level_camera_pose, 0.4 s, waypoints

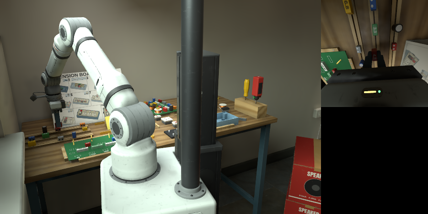R -508 472 1212, 1 100 0, -44 0 90, 14. Base. Camera 544, -1 31 95, 100 2 0
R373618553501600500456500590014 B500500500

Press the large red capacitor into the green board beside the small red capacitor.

R396615522501600499457501590000
